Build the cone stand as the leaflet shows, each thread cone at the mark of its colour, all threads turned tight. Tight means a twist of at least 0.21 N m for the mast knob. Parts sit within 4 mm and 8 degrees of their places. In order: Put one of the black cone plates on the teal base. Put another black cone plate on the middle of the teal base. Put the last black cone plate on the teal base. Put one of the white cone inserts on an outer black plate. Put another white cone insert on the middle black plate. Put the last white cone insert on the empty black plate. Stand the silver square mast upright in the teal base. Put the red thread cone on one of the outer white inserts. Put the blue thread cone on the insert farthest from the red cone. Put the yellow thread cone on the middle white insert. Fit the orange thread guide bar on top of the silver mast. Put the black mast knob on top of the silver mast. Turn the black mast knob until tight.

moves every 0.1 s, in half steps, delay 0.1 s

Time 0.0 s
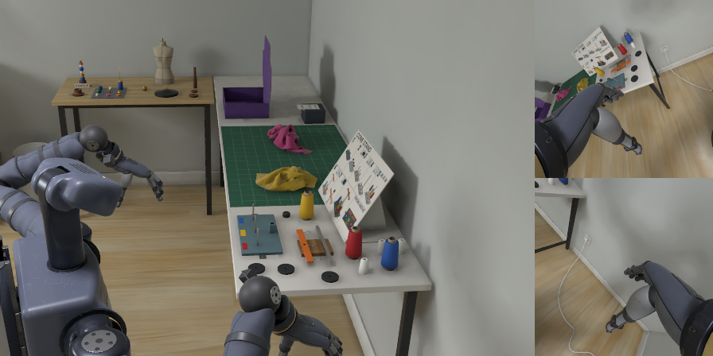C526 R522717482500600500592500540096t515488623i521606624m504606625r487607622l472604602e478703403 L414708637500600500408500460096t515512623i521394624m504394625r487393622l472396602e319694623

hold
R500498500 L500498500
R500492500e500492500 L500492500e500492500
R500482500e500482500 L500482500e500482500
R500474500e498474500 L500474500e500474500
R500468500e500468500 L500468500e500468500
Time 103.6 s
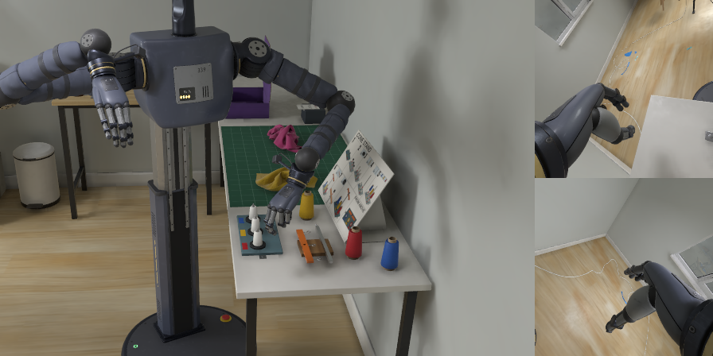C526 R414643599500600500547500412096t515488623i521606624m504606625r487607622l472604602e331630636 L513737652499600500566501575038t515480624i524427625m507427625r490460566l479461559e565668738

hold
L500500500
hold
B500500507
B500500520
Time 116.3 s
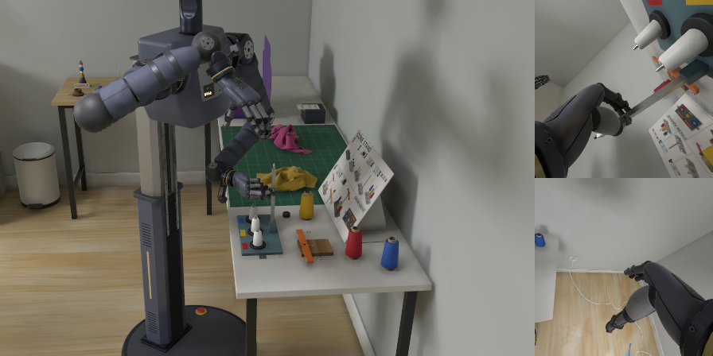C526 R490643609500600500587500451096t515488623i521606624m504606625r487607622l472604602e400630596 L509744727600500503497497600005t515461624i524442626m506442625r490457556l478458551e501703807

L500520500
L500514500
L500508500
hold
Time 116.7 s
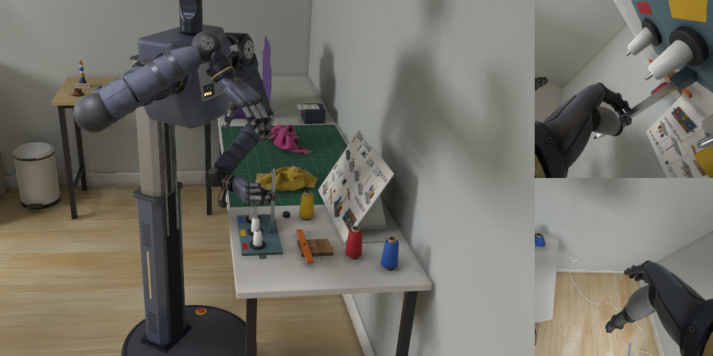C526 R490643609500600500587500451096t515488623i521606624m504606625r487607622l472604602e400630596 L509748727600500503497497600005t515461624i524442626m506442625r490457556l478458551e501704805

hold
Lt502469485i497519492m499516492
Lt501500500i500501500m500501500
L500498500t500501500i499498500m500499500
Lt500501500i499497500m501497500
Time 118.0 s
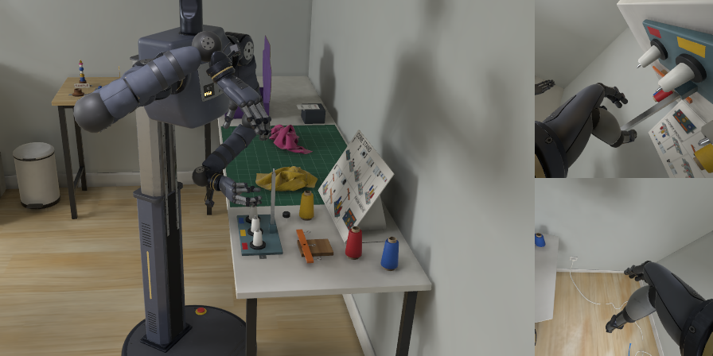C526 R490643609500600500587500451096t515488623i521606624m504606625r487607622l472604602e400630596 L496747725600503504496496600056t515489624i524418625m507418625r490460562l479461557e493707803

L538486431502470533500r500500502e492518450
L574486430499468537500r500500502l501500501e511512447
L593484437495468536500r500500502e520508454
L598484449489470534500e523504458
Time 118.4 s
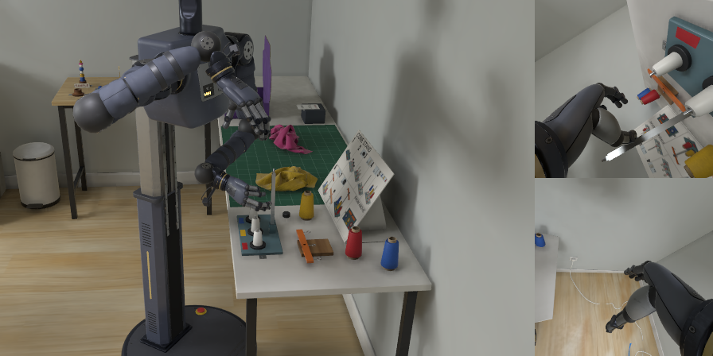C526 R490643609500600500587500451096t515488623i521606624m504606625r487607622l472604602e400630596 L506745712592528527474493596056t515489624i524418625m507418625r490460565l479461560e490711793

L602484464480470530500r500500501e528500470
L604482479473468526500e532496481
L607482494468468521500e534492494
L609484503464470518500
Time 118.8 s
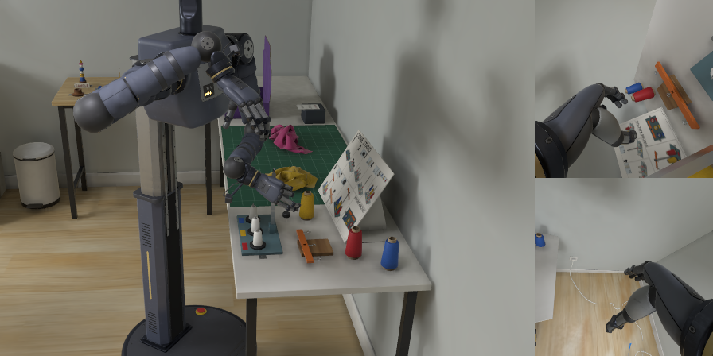C526 R490643609500600500587500451096t515488623i521606624m504606625r487607622l472604602e400630596 L528742705575553541452500588056t515489624i524418625m507418625r490460566l479461560e496711786

L610484499464470518500
L610484491468470521500
L606484480471470524500
L603486469475470525500e539490446
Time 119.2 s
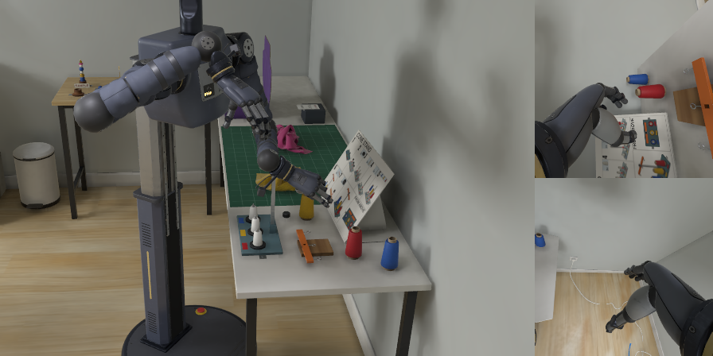C526 R490643609500600500587500451096t515488623i521606624m504606625r487607622l472604602e400630596 L552740704555573540432511573056t515489624i524418625m507418625r490460566l479461560e503709784

L600494457477472527500e542486432
L596506456478472529500e540484426
L579532465480474528500
L558554474483478525500
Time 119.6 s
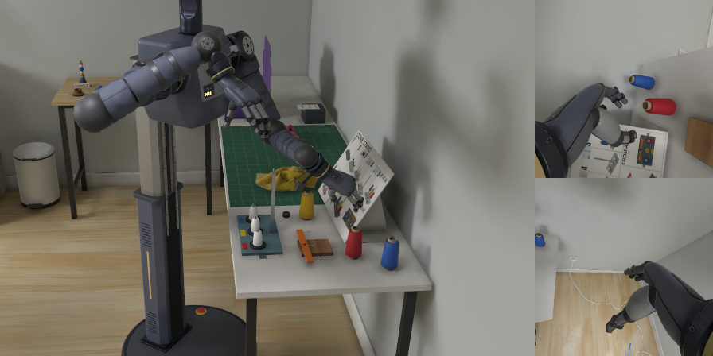C526 R490643609500600500587500451096t515488623i521606624m504606625r487607622l472604602e400630596 L573741695529589536416506554056t515489624i524418625m507418625r490460566l479461560e512706770

L533556486488486515500
L511544497492492508500
L501524502
L498508501
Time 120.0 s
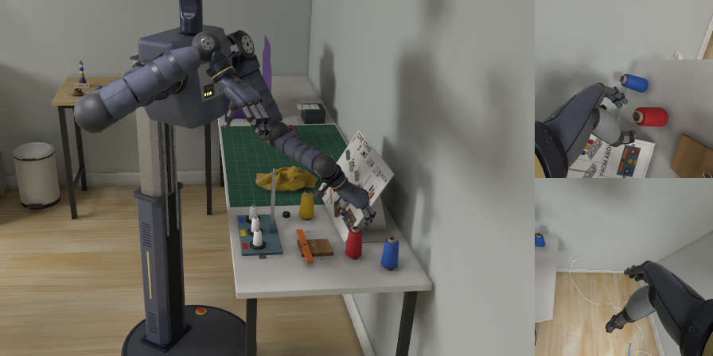C526 R490643609500600500587500451096t515488623i521606624m504606625r487607622l472604602e400630596 L579751692515594530410499545056t515489624i524418625m507418625r490460566l479461560e514705761

hold
hold
L502514500
L503528503
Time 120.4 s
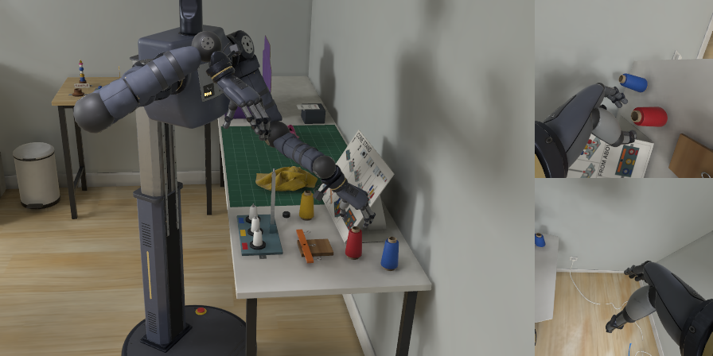C526 R490643609500600500587500451096t515488623i521606624m504606625r487607622l472604602e400630596 L579752692515594530411500545056t515489624i524418625m507418625r490460566l479461560e514705762

L501540502
L501546502
L500542500
L500530500
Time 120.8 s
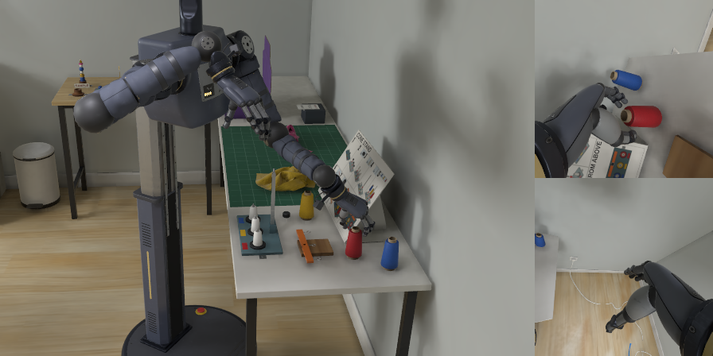C526 R490643609500600500587500451096t515488623i521606624m504606625r487607622l472604602e400630596 L579761693515594531411500545056t515489624i524418625m507418625r490460566l479461560e513705761

L500516500
hold
hold
hold
Lt500495500i500505500m500505500
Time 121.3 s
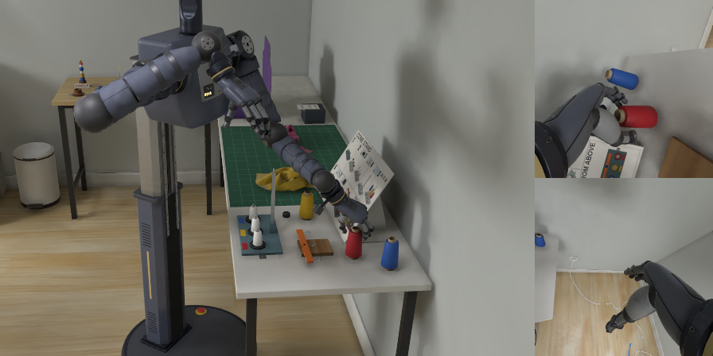C526 R490643609500600500587500451096t515488623i521606624m504606625r487607622l472604602e400630596 L579764693515594530411500545056t515489624i524418625m507418625r490460566l479461560e512705760

hold
Lt500495500i500505500m500505500
Lt500496500i500505500m500505500
Lt500496500i500505500m500505500
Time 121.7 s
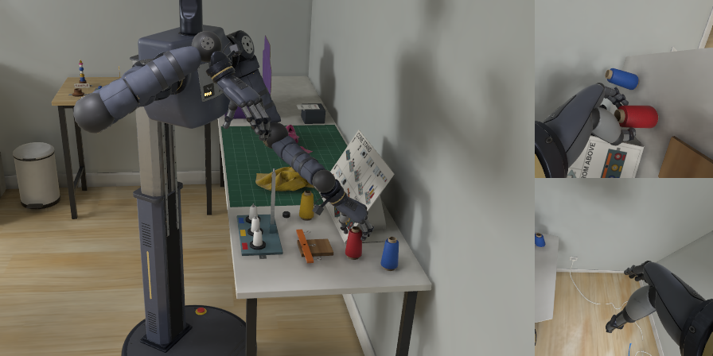C526 R490643609500600500587500451096t515488623i521606624m504606625r487607622l472604602e400630596 L579764693515594530411500545046t515484624i524423625m507424625r490460566l479461560e512705760

Lt500496500i500505500m500505500
Lt501500500i500501500m499500500
Lt501487498i499506499m500505498r500500499l500500499
Lt502473494i499512497m500511496r500500497l500500497
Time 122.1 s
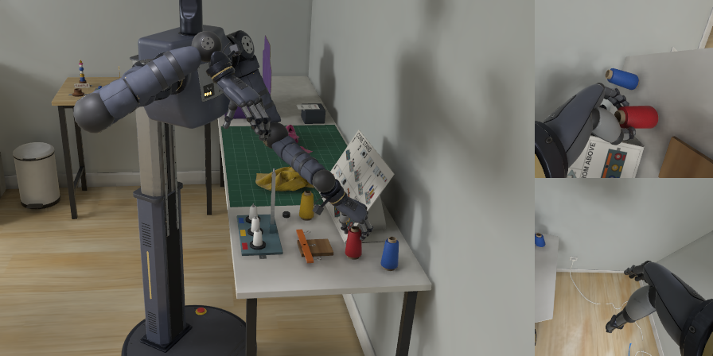C526 R490643609500600500587500451096t515488623i521606624m504606625r487607622l472604602e400630596 L579764693515594530411500545042t515483624i524426626m506427625r490460566l479461560e512705760

Lt503465489i498518495m500516494
Lr500500497l501500497
Lt504466488i498519495m499518494r500500497
Lt504466489l501499498
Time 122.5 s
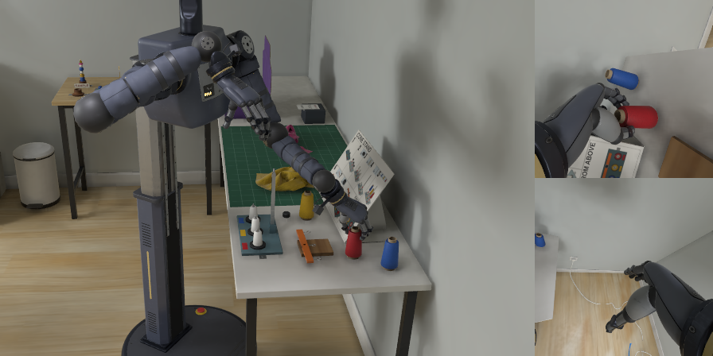C526 R490643609500600500587500451096t515488623i521606624m504606625r487607622l472604602e400630596 L579764693515594530411500545037t515479624i524427625m506428625r490460561l479461556e512705760

Lr500500497l500500498
hold
L500492500t504465488r500499497l500500498
L500478500
L496458501502500500500
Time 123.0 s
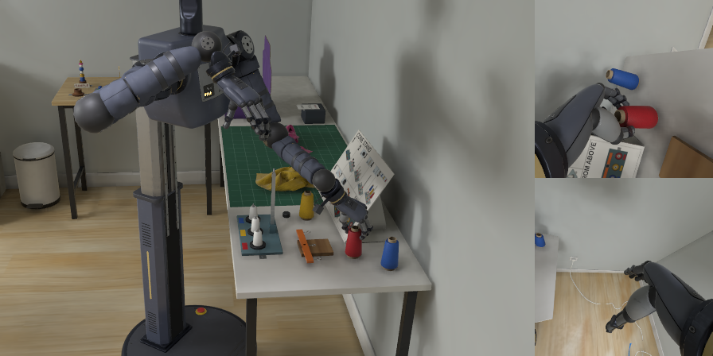C526 R490643609500600500587500451096t515488623i521606624m504606625r487607622l472604602e400630596 L579763693515594530411500545037t515480624i525427625m506428625r490460558l479460553e512705760

L487442501502502500500i497519495r500499499l500499498
L466438504506506501500
L434444508509508504500e488508522
L411456508511512505500r499499499l500499499
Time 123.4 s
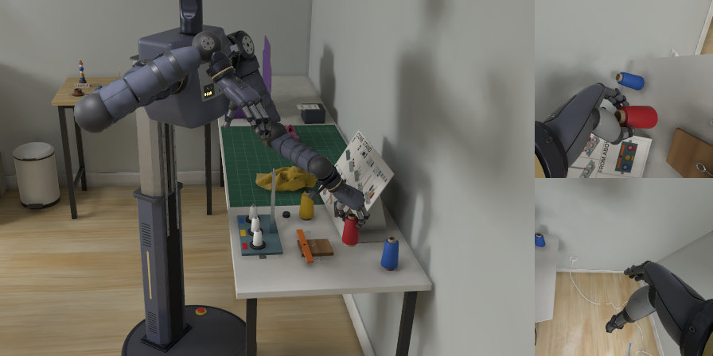C526 R490643609500600500587500451096t515488623i521606624m504606625r487607622l472604602e400630596 L574751693515593533412498547037t515480624i524427625m506428625r490458557l478459551e512706762

L403468508509512504500
L397476507501512502500
L396482502494512499500
L396488502487510495500
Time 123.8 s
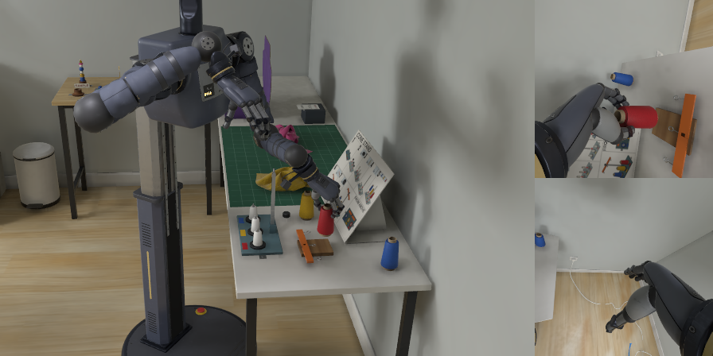C526 R490643609500600500587500451096t515488623i521606624m504606625r487607622l472604602e400630596 L552744695517593534417495555037t515480624i524427625m506428625r490458556l478458551e505709768

L394492502481508493500e446514548
L396492504481508495500
L397492507485510496500
L398492513492510498500
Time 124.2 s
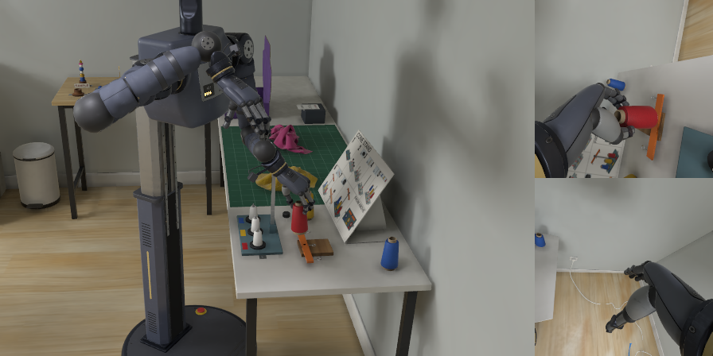C526 R490643609500600500587500451096t515488623i521606624m504606625r487607622l472604602e400630596 L529742695523595520421507561037t515480624i524427625m506428625r490458556l478458551e493713779

L400490520502510500500
L405490523510510502500e461502515
L411492525514508503500e467502508
L426500522514508503500
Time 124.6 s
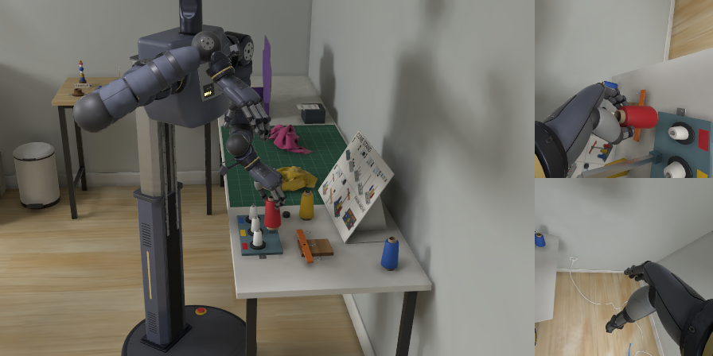C526 R490643609500600500587500451096t515488623i521606624m504606625r487607622l472604602e400630596 L507740699525595520426505567037t515480624i524427625m506428625r490458556l478458551e482713785

L451508514510506502500
L473510508504504501500
L489506503501502502500
hold
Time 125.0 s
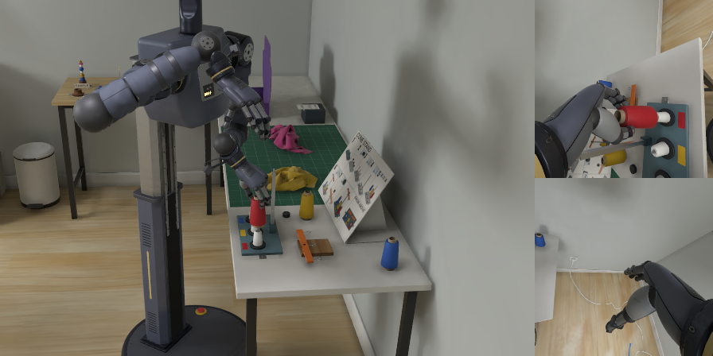C526 R490643609500600500587500451096t515488623i521606624m504606625r487607622l472604602e400630596 L498741702524594524429500570037t515480624i524427625m506428625r490458556l478458551e477713787

hold
hold
L504502499500500502500
L508506500499500506500
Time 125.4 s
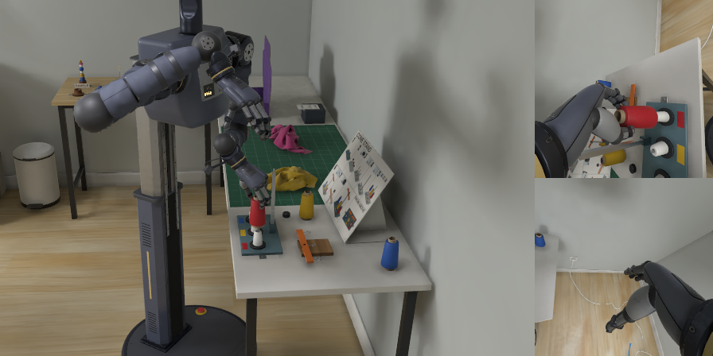C526 R490643609500600500587500451096t515488623i521606624m504606625r487607622l472604602e400630596 L498741702523594524429500570037t515480624i524427625m506428625r490458556l478458551e477713786

L508512502500500506500
L506516501499500504500
L502520500
L500524500
